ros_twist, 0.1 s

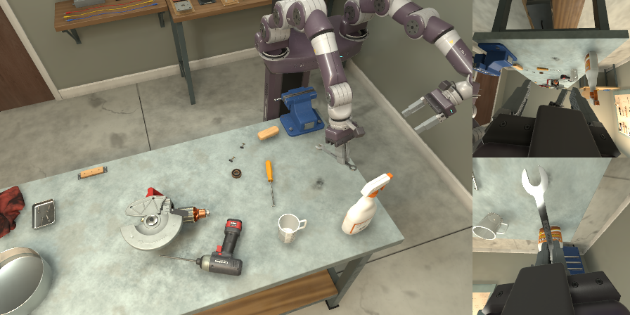R 647 -179 1109, 40 5 -92, -26 96 -6, 10. L 597 111 1134, -7 -78 -63, 98 -18 11, 80. Base. Camera 1208 -703 2007, -60 17 -78, 32 95 -3

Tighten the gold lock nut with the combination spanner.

right_twist: {linear: {x: 0.000, y: 0.000, z: 0.000}, angular: {x: 0.00, y: 0.00, z: 0.00}}
right_gripper: {position: 0.000}
left_twist: {linear: {x: 0.000, y: 0.000, z: 0.000}, angular: {x: 0.00, y: 0.00, z: 0.00}}
left_gripper: {position: 0.080}
cmd_vel: {linear: {x: 0.005, y: -0.167}, angular: {z: -0.01}}
